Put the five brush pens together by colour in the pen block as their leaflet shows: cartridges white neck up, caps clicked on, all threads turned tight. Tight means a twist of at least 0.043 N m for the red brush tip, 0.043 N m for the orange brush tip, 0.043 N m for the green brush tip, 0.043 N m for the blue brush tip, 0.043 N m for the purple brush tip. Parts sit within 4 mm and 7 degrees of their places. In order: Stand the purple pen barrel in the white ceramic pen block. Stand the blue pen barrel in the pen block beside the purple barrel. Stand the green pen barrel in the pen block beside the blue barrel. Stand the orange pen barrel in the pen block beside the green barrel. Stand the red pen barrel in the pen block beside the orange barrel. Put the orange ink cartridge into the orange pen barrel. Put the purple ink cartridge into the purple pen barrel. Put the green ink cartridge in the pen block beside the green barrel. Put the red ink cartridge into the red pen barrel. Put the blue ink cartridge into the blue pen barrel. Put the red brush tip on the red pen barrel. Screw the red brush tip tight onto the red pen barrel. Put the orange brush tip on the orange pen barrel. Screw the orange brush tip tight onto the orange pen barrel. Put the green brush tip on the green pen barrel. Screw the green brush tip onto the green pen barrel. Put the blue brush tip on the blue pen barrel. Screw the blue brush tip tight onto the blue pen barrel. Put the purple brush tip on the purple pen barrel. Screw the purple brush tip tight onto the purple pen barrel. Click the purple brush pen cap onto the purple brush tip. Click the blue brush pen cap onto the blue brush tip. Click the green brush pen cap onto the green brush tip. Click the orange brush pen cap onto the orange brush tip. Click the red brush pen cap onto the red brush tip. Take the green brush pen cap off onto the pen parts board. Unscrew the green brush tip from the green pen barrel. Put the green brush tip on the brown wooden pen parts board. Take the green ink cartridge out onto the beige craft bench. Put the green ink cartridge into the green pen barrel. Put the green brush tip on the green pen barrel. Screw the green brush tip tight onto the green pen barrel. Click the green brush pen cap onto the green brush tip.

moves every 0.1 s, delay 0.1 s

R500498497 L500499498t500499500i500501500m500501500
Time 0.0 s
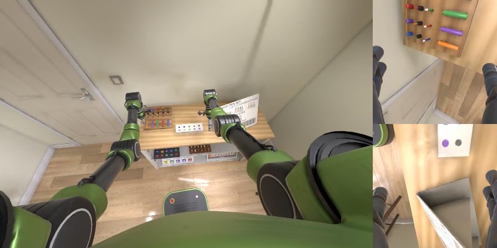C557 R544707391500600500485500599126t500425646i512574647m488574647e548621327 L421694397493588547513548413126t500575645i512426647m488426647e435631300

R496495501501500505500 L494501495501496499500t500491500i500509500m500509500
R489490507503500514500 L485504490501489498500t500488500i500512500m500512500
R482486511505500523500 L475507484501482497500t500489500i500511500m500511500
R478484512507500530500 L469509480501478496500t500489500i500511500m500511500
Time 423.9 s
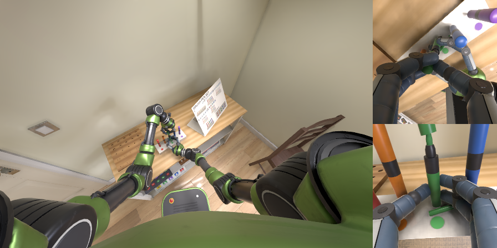C557 R470718359442511580581500559008t500487644i512512646m488512646e548655266 L470694360492600501598508484000t500505643i512496643m488484648e449648276

hold
L500500498m500521491
hold
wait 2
L501500499t500490496i500499501m500516493
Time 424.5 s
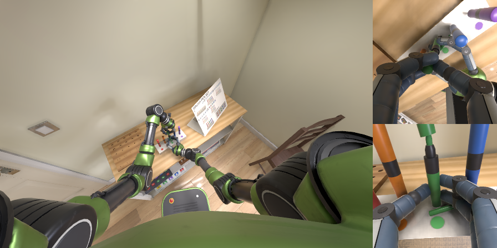C557 R470718359442511580581500559008t500487644i512512646m488512646e548655266 L470694360492600501598508484000t500505643i512496643m488484648e449648276

L502501499t500493497i500497502m500514494
L502502499t500494498i500496502m500513495
L502503499t500496498i500496502m500512495
L501504499t500496499
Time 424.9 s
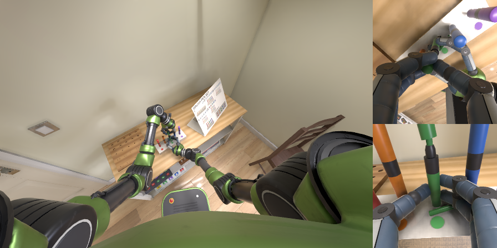C557 R470718359442511580581500559008t500487644i512512646m488512646e548655266 L471695360492600501598508484000t500506644i512494644m488484648e449648276

L501504498t500497499i500496502m500511496
hold
Li500495501
L500500499m500510496
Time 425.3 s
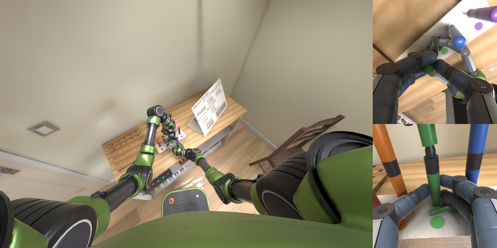C557 R470718359442511580581500559008t500487644i512512646m488512646e548655266 L471696360492600501598508484000t500506645i512494645m488484648e449648276

Lt500497499i500495502
hold
L500499499t500498499
L500495499
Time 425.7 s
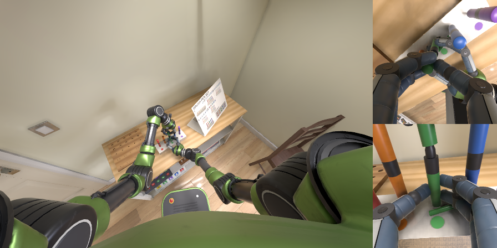C557 R470718359442511580581500559008t500487644i512512646m488512646e548655266 L471696360492600501598508484001t500506645i512494645m488483647e449648276

L500491499
L500485499m500510497
L499481499
L496478500
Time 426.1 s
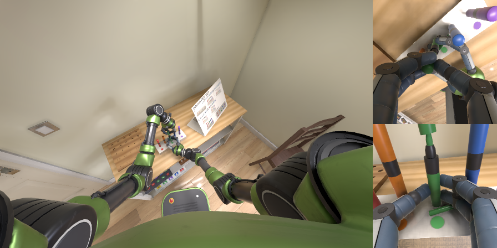C557 R470718359442511580581500559008t500487644i512512646m488512646e548655266 L471693360492600501598508484001t500507645i512494645m488483648e449648276

L491479501502500500500
L482487503508503502500
L474498505515506503500
L468507505521512506500
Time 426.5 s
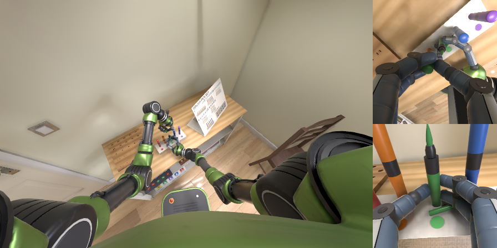C557 R470718359442511580581500559008t500487644i512512646m488512646e547655266 L468687360492600505598509483001t500507645i512494645m488483648e448648276

L466511505524516509500
L466513505525521512500
L467514505524523514500
L469514505523525516500
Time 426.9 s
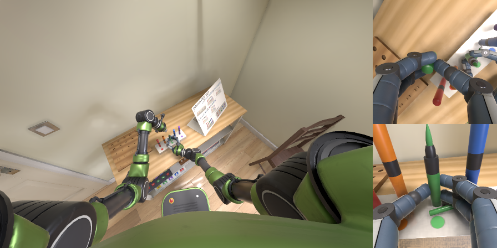C557 R470718359442511580581500559008t500487644i512512646m488512646e548655267 L454691364486591538590528467001t500507645i512494645m488484648e445652265

L471513504521526518500
L473512504519528520500
L474512504516529521500
L475512504514529522500
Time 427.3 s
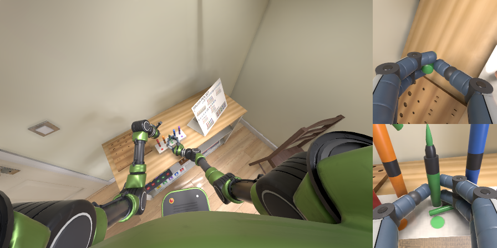C557 R470718359442511580581500559008t500487644i512512646m488512646e548655267 L443695367485574565567556451001t500507645i512494645m488484648e444655254

L475512504512530522500
L475511504510530523500
L475511505508531524500
L476510505506531525500
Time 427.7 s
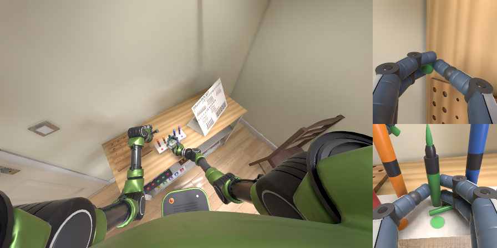C557 R470718359442511580581500559008t500487644i512512646m488512646e548655267 L434700369494561579527577443001t500507645i512494645m488484648e444655249

L476510505505532525500
L476510505503533526500
L475510506501533527500
L475510506499534527500
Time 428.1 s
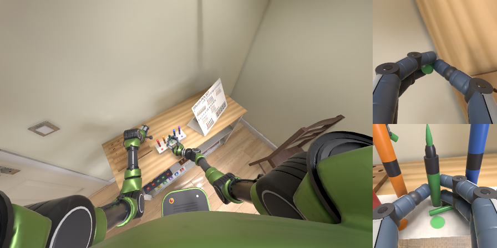C557 R470718359442511580581500559008t500487644i512512646m488512646e548655267 L425703372510556582478582447001t500507645i512494645m488484648e442655250

L475510506496534528500
L474510506494535528500
L474510507492536529500
L473510508490537529500
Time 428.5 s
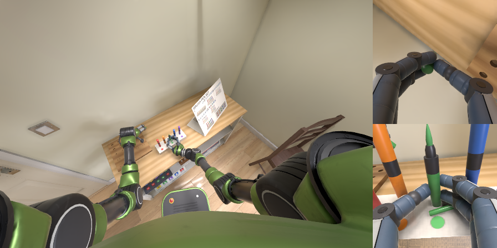C557 R470718359442511580581500559008t500487644i512512646m488512646e548655267 L416708374523566572432564464001t500507645i512494645m488484648e440654256

L472511509488538529500
L470512509485538529500
L469513509482538528500
L469514510479536525500
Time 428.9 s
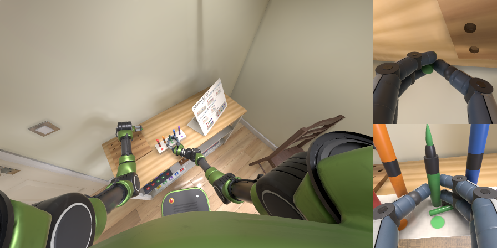C557 R470718359442511580581500559008t500487644i512512646m488512646e548655267 L406713377525584547405530497001t500507645i512494645m488484648e435651268

L470516510477532520500
L474515509476525513500
L479512507478518507500
L488506504485510504500
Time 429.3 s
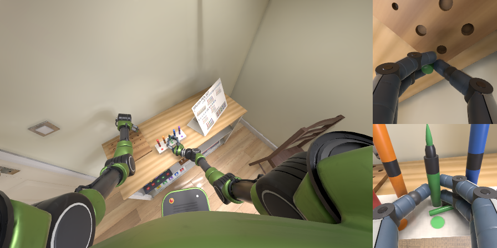C557 R470718359442511580581500559008t500487644i512512646m488512646e548655266 L395719380517598512405513529001t500507645i512494645m488484648e429641286

hold
L500499498498501501500
hold
hold
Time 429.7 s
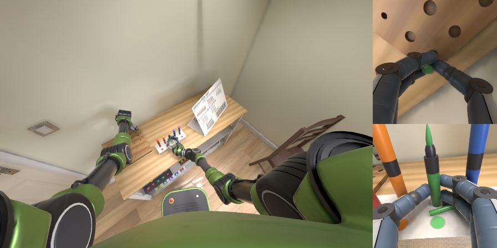C557 R471718358442511580581500559008t500487644i512512646m488512646e548655266 L392721381515599502407513534001t500507645i512494645m488484648e426633296

hold
hold
hold
L502498500
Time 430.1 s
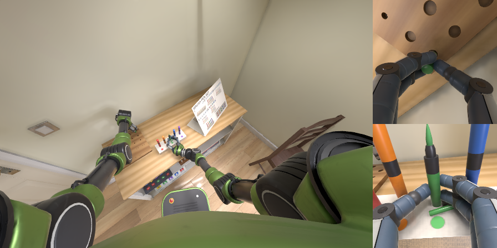C557 R470718358442511580581500559008t500487644i512512646m488512646e548655266 L392721381515599502407513533001t500507645i512494645m488484648e426633296

hold
L501498499
hold
hold
hold
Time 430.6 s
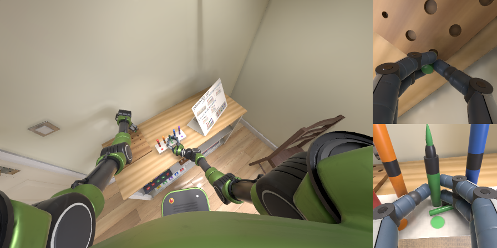C557 R470718358442511580581500559008t500487644i512512646m488512646e548655266 L393720381515599502407513533001t500507645i512494645m488484648e426633296

L501501499501500500500
L500502499
L500503499501500499500
L500503499
L501503499
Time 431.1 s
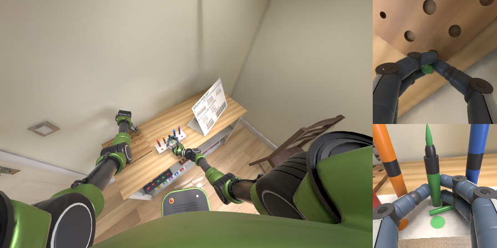C557 R470718358442511580581500559008t500487644i512512646m488512646e548655266 L392721381515599503407513534001t500507645i512494645m488484648e426633296

L501502499
L501502499
L501502499
hold
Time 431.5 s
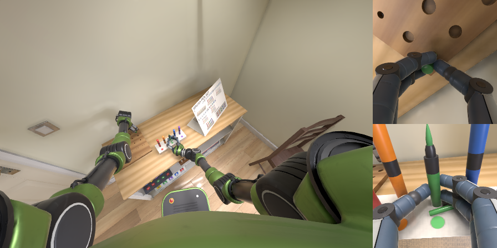C557 R471718358442511580581500559008t500487644i512512646m488512646e548655266 L393723381516599503407514534001t500507645i512494645m488484648e425632297

L501501498
hold
hold
hold
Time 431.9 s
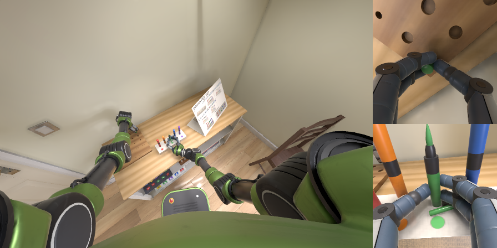C557 R470718358442511580581500559008t500487644i512512646m488512646e548655266 L393724381516599503407514534001t500507645i512494645m488484648e425632298

hold
hold
hold
L500498498
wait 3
L501500499
L501502499t500498500i500495502m500509497
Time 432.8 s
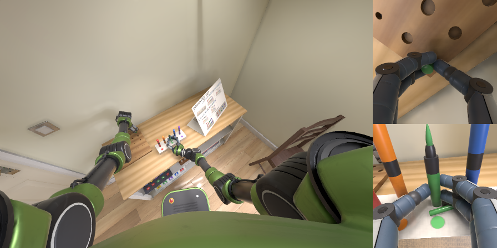C557 R471718358442511580581500559008t500487644i512512646m488512646e548655266 L392724381516599503407514534001t500507645i512494645m488484648e425632297

L501503499t500499500
L501503499
L501503499
L501504498
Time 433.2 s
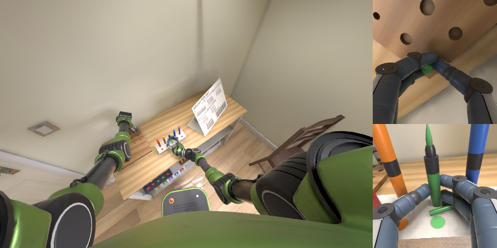C557 R470718358442511580581500559008t500487644i512512646m488512646e548655266 L392725381516599503407514534001t500507645i512494645m488484648e425631299

L501505498
L501506498i500494502
L502507498
L502507497
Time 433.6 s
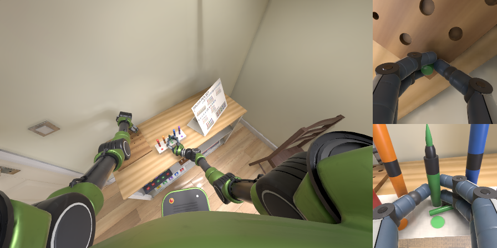C557 R470718359442511580581500559008t500487644i512512646m488512646e547655267 L392725382516599503407514534001t500507645i512494644m488484647e424630300

L502506497
L502505497
hold
hold
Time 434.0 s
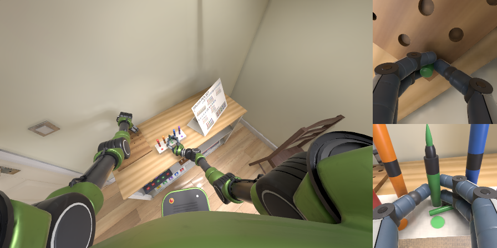C557 R470718359442511580581500559008t500487644i512512646m488512646e547655267 L392726382516599503407514534001t500507645i512493644m488484647e424629301

hold
Lt500499500i500497501m500504499
Lt500501500i500501500m500501500
Lt500502500i500498500m500499500
Lt500503500i500496501m500498500
Lt500505501i500494501m500497500
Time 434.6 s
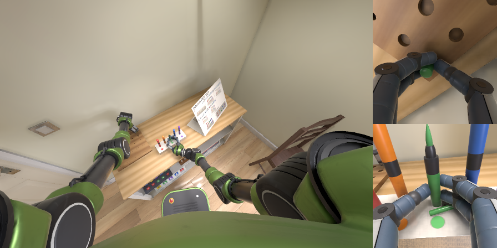C557 R470718359442511580581500559008t500487644i512512646m488512646e547655267 L392727382516599503407514534001t500507644i512494644m488482648e424629301

Lt500514501i500488502m500493499
Lt500519502i500483503m500492499
Lt500521503i500482503
Lt500521504i500494502m500500499
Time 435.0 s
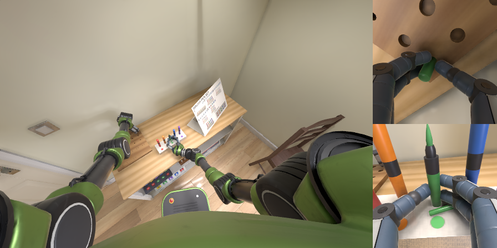C557 R470718359442511580581500559008t500487644i512512646m488512646e548655267 L393727381516599503407514534014t500511642i512484645m488476647e424629301

Lt500519504i500501501m500505500
L500504497500500500500t500518504
hold
Lt500516504
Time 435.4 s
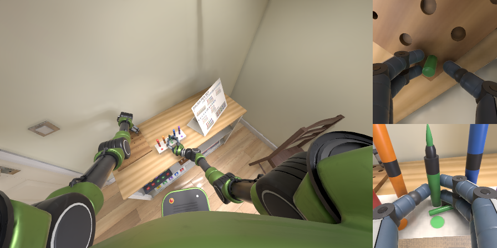C557 R470718359442511580581500559008t500487644i512512646m488512646e547655267 L393727382515599503407513534025t500520643i512478647m488477647e424629301

Lt500516505
Lt500516505
hold
L500504496t500516504
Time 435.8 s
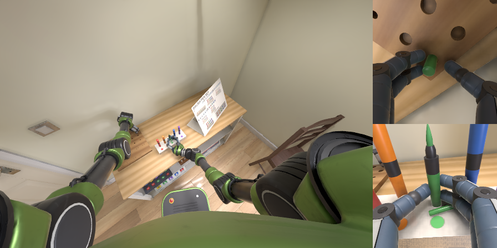C556 R470718359442511580581500559008t500487644i512512646m488512646e547655267 L392726382515599504407513533025t500522644i512479647m488479647e424629301

L500500496
L500495496
L500490496
L501480498t500495498i500502499m500502499
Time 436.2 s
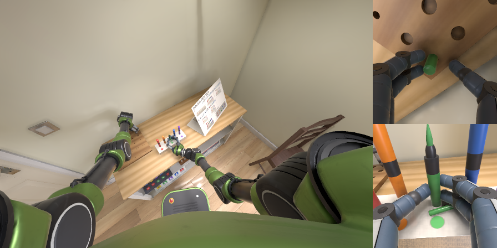C557 R470718359442511580581500559008t500487644i512512646m488512646e547655267 L393725381515599503407513534036t500532648i512479647m488479647e425631299

L503471498t500483495i500506498m500505498
L512466496500502500500t500489498i500501500m500501500
L525465492500506500500t500494500
L541466489499511501500t500498500i500501500m500501500
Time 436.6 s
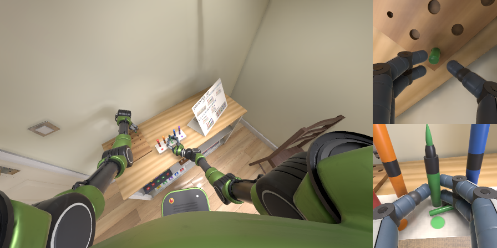C557 R471718358442511580581500559008t500487644i512512646m488512646e548655266 L394718380515599503407513534026t500525645i512482646m488482646e428636293

L553468486499517501500t500492497i500505498m500506498
L562471484499523501500t500499500i500499500m500499500
L565474482499527501500i500497501
L567475482498530501500
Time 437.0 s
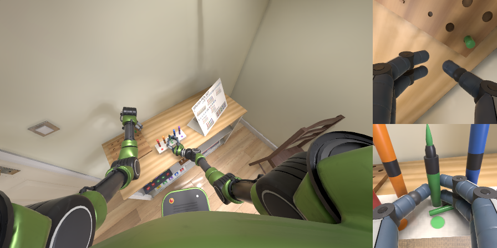C557 R470718358442511580581500559008t500487644i512512646m488512646e548655266 L411705376514599500415512551017t500519644i512484645m488484645e436644282

L567476482498532502500
L567477483498533502500
L567478482499532501500
L567479482499531501500
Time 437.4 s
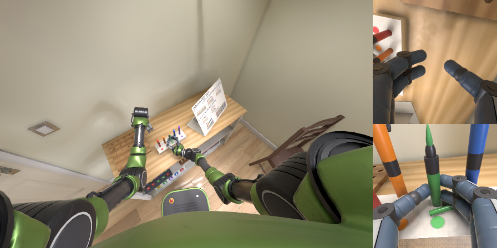C557 R470718359442511580581500559008t500487644i512512646m488512646e548655266 L435696370510599493440511579024t500521646i512481647m488480646e444649273

L567481482499529501500
L563488483498525501500
L556496485499519500500
L541507489499514500500
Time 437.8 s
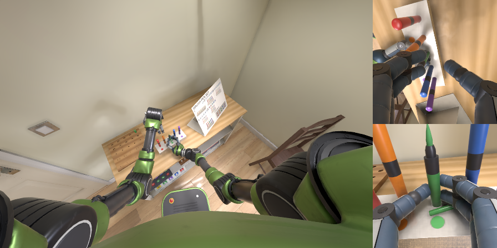C557 R470718359442511580581500559008t500487644i512512646m488512646e548655267 L459690363504599490472511595024t500521646i512480647m488480646e449651269

L523518493499509500500
L509520497500506500500
L502513498
hold
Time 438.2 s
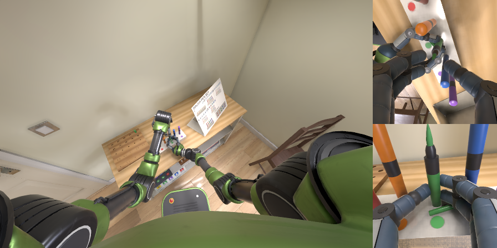C557 R470718359442511580581500559008t500487644i512512646m488512646e547655267 L469694361502599488485512598024t500521646i512480647m488480646e451651267

hold
L500500499
hold
L501503499t500498499i500502499m500501500
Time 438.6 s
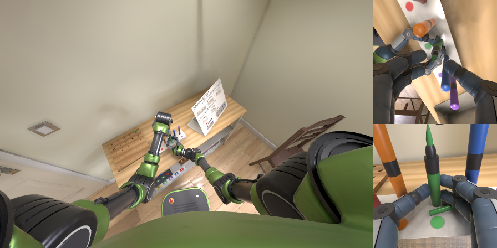C557 R470718359442511580581500559008t500487644i512512646m488512646e548655267 L469696361502599488487512598024t500521646i512480647m488480646e451652266

L502507497501500501500t500494498i500504498m500503499
L502512497502499502500t500498500i500501500m500501500
L501516497t500496499i500503499m500502499
L500516499501500501500t500502501i500498501m500500501
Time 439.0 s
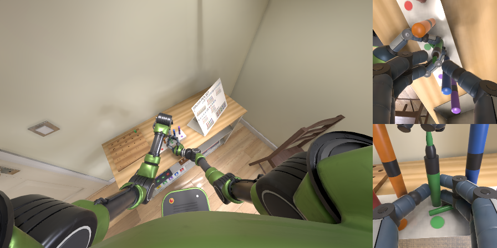C557 R470718359442511580581500559008t500487644i512512646m488512646e548655266 L470698360501599489486511598018t500518644i512483646m488482646e452652265

L500516499500502500500
L500514499500503500500i500498501m500499501
L500511499500504500500
L500508499500505500500
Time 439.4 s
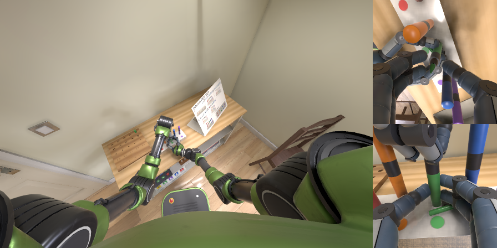C557 R470718359442511580581500559008t500487644i512512646m488512646e547655267 L470704360500599490488510599020t500519645i512482646m488481647e451652265

L500505499500505500500
L500503499500505500500t500499500i500501500m500501500
L500501499500506500500t500495499i500504499m500505499
L500500499500505500500t500495500i500505500m500505500
